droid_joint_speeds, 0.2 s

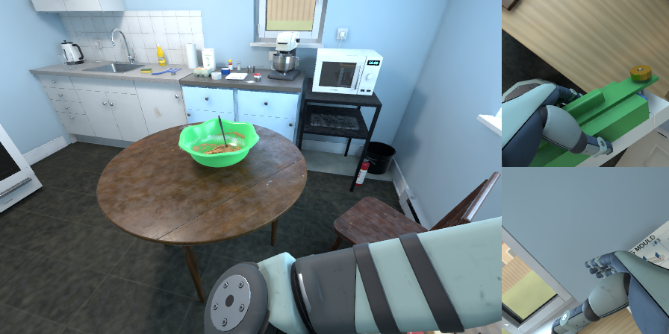R joints 145 25 61 115 56 47 83, 587 -72 1238, 76 65 2, 65 -76 -1, 81, tips 13 -10 103, 18 89 104, 3 89 106, -11 90 102. L joints 126 -4 77 115 39 -5 106, 305 -202 960, -16 -88 -44, -35 -36 86, 62, tips 12 -3 106, 17 -79 106, 3 -76 105, -11 -75 102. Torso joints 666. Base. Head 86 35. Camera 62 86 1417, 6 82 -57, 100 -7 0

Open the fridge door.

[0.00, 0.00, 0.00, 0.00, 0.01, 0.00, 0.01, 0.01, 0.000, 0.000, 0.000, 0.000, 0.000, 0.000, 0.000, 0.000, 0.000, 0.000, 0.000, 0.000, 0.00, 0.00, 0.00, 0.01, 0.00, 0.00, 0.01, 0.41, 0.000, 0.000, 0.000, 0.000, 0.000, 0.000, 0.000, 0.000, 0.000, 0.000, 0.000, 0.000, 0.000, -0.088, 0.106, 0.53, 0.00, 0.00]
